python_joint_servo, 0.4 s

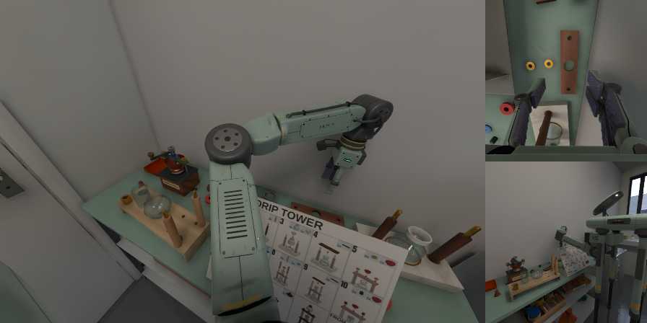R joints -42 112 82 92 -110 -101 33, 734 -45 973, -1 8 -100, 100 8 0, 63. Torso joints 600. Base. Camera 235 39 1347, 73 36 -57, 44 -90 0
arm.servo_j([-0.741, 1.962, 1.426, 1.605, -1.926, -1.759, 0.579])
arm.gripper.move(0.063)
torso.move(0.600)
base.move(0.000, 0.000, 0.000)

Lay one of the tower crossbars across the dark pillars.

arm.servo_j([-0.830, 1.877, 1.477, 1.669, -1.853, -1.675, 0.629])
